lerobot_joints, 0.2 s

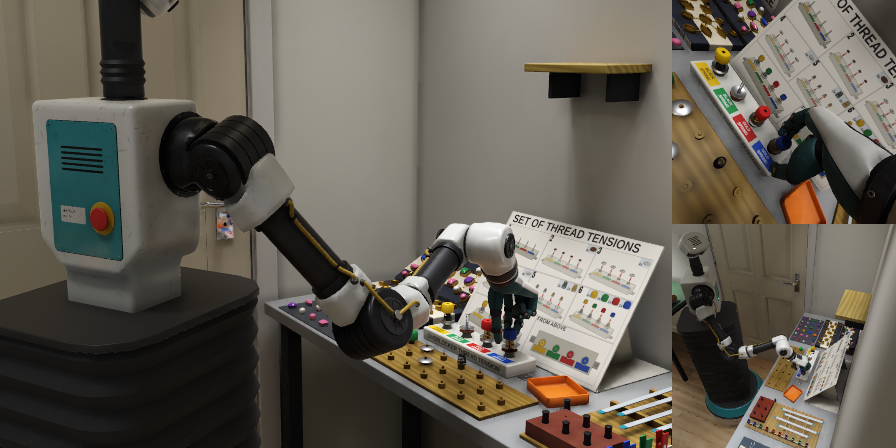R joints 21 29 88 26 -71 4, 541 -424 82, 1 0 -100, 100 -9 1, 45, tips 15 18 125, 24 76 126, 6 79 126, -10 40 65, -21 39 59. Torso joints 422. Base. Camera -954 -917 617, 85 49 -20, 50 -87 -1
{"j1.pos": 20.8, "j2.pos": 29.2, "j3.pos": 87.7, "j4.pos": 25.9, "j5.pos": -71.1, "j6.pos": 4.0, "grip.pos": 47, "thumb_x.pos": 15.1, "thumb_y.pos": 18.1, "thumb_z.pos": 124.6, "index_x.pos": 23.8, "index_y.pos": 76.4, "index_z.pos": 125.5, "middle_x.pos": 6.3, "middle_y.pos": 79.2, "middle_z.pos": 126.0, "ring_x.pos": -9.7, "ring_y.pos": 40.1, "ring_z.pos": 64.6, "little_x.pos": -21.3, "little_y.pos": 39.0, "little_z.pos": 59.3, "t1.pos": 421.6, "forward.pos": 0.0, "left.pos": 0.0, "turn_left.pos": 0.0}

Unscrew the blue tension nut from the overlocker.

{"j1.pos": 19.7, "j2.pos": 27.5, "j3.pos": 90.2, "j4.pos": 23.1, "j5.pos": -72.8, "j6.pos": 6.8, "grip.pos": 44, "thumb_x.pos": 15.0, "thumb_y.pos": 18.1, "thumb_z.pos": 124.7, "index_x.pos": 23.6, "index_y.pos": 74.8, "index_z.pos": 125.5, "middle_x.pos": 6.5, "middle_y.pos": 74.9, "middle_z.pos": 125.2, "ring_x.pos": -9.7, "ring_y.pos": 40.2, "ring_z.pos": 65.7, "little_x.pos": -21.5, "little_y.pos": 39.2, "little_z.pos": 58.9, "t1.pos": 421.6, "forward.pos": 0.0, "left.pos": 0.0, "turn_left.pos": 0.0}
